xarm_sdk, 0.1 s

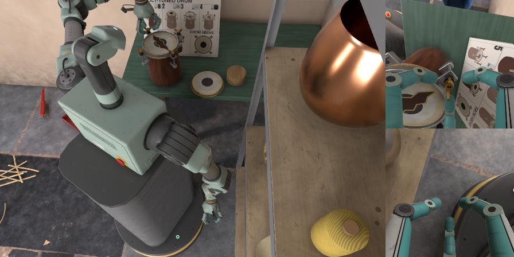R 88 -314 333, -34 -25 -91, -28 95 -15, 36, tips 0 -26 146, 22 13 147, -22 13 147. L 547 353 992, -1 0 -100, 41 91 0, 44, tips 0 31 133, 26 -15 133, -26 -15 133. Base. Camera -224 -482 1839, 42 33 -85, 56 -83 -4
right.set_servo_cartesian([87.9, -314.2, 333.0, -170.4, -22.9, -167.2])
right.set_gripper_position(213)
right.move_thumb(0.0, -25.7, 146.4)
right.move_index(22.3, 12.9, 146.7)
right.move_middle(-22.5, 12.9, 146.7)
left.set_servo_cartesian([547.0, 353.2, 991.8, -179.9, -0.3, 156.0])
left.set_gripper_position(265)
left.move_thumb(0.0, 30.5, 132.6)
left.move_index(26.2, -14.7, 132.6)
left.move_middle(-26.0, -14.7, 133.1)
base.move(0.0, 0.0, 0.0)

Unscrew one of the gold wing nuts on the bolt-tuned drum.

right.set_servo_cartesian([88.0, -314.2, 333.0, -170.4, -22.8, -167.2])
right.set_gripper_position(214)
right.move_thumb(0.0, -25.7, 147.0)
right.move_index(23.0, 13.0, 146.6)
right.move_middle(-22.0, 13.0, 146.6)
left.set_servo_cartesian([547.4, 352.8, 991.2, -179.8, -0.3, 120.0])
left.set_gripper_position(266)
left.move_thumb(0.0, 30.0, 132.8)
left.move_index(26.3, -14.9, 132.5)
left.move_middle(-26.1, -14.8, 133.0)
base.move(-0.1, -0.1, 0.0)
